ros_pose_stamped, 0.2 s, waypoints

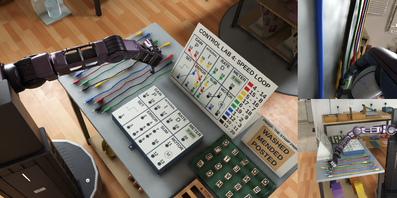R 256 -728 11, 42 -70 -57, 85 53 -3, 10, tips 12 23 105, 13 55 105, 5 37 62, -9 34 55, -18 33 50. Base. Camera -690 -292 1170, 49 -21 -85, -39 -92 1
pose: {position: {x: 0.2557, y: -0.7284, z: 0.0111}, orientation: {x: 0.423, y: 0.780, z: -0.236, w: 0.397}}
gripper: {position: 0.0102}
thumb: {thumb_x: 0.0123, thumb_y: 0.0232, thumb_z: 0.1046}
index: {index_x: 0.0127, index_y: 0.0552, index_z: 0.1053}
middle: {middle_x: 0.0052, middle_y: 0.0367, middle_z: 0.0622}
ring: {ring_x: -0.0085, ring_y: 0.0336, ring_z: 0.0553}
little: {little_x: -0.0182, little_y: 0.0327, little_z: 0.0505}
base: {forward: 0.0000, left: 0.0000, turn_left: 0.000}

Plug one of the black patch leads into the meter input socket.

pose: {position: {x: 0.2609, y: -0.7255, z: 0.0094}, orientation: {x: 0.424, y: 0.779, z: -0.236, w: 0.396}}
gripper: {position: 0.0097}
thumb: {thumb_x: 0.0130, thumb_y: 0.0238, thumb_z: 0.1045}
index: {index_x: 0.0125, index_y: 0.0554, index_z: 0.1053}
middle: {middle_x: 0.0050, middle_y: 0.0367, middle_z: 0.0619}
ring: {ring_x: -0.0086, ring_y: 0.0336, ring_z: 0.0554}
little: {little_x: -0.0180, little_y: 0.0327, little_z: 0.0501}
